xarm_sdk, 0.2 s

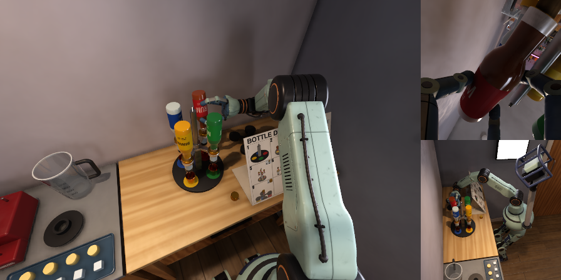R 563 -4 304, 16 98 11, -98 15 15, 63, tips 0 -33 145, 34 26 147, -33 26 147. Base. Camera 46 179 712, 63 -26 -73, -39 -92 0
arm.set_servo_cartesian([562.9, -4.3, 304.0, 53.0, 79.4, 134.0])
arm.set_gripper_position(377)
arm.move_thumb(0.0, -33.5, 144.8)
arm.move_index(34.2, 26.1, 146.9)
arm.move_middle(-32.7, 26.3, 146.9)
base.move(0.0, 0.0, 0.0)

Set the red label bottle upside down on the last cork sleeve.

arm.set_servo_cartesian([561.5, -4.6, 303.4, 47.1, 80.1, 128.2])
arm.set_gripper_position(287)
arm.move_thumb(0.0, -5.5, 132.0)
arm.move_index(24.0, 6.6, 143.0)
arm.move_middle(-24.4, 5.8, 143.0)
base.move(-0.1, 0.0, 0.0)
